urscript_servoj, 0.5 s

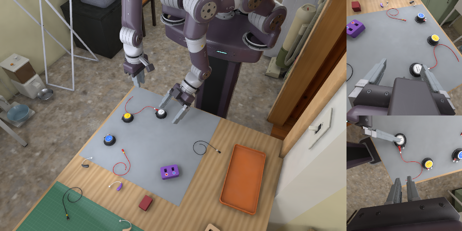R joints 2 24 20 120 0 16 95, 372 -201 140, 0 0 -100, 99 -13 0, 18. L joints -38 50 26 117 8 -57 0, 404 -44 56, 62 -33 -71, -50 -87 -3, 94. Torso joints 848. Base. Camera 937 256 845, -53 -28 -80, -46 89 -1
servoj([0.0358, 0.4230, 0.3488, 2.0867, -0.0013, 0.2792, 1.6663]) # right
rq_move(206) # right
servoj([-0.6616, 0.8713, 0.4566, 2.0361, 0.1463, -1.0028, -0.0026]) # left
rq_move(0) # left
set_torso([0.848])
set_base([0.000, 0.000, 0.0000])

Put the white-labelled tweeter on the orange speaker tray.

servoj([0.0365, 0.4283, 0.3498, 2.0835, 0.0021, 0.2769, 1.6623]) # right
servoj([-0.7725, 0.9541, 0.4570, 2.0377, 0.1291, -1.2036, 0.0489]) # left
set_torso([0.850])
set_base([0.000, 0.000, 0.0003])
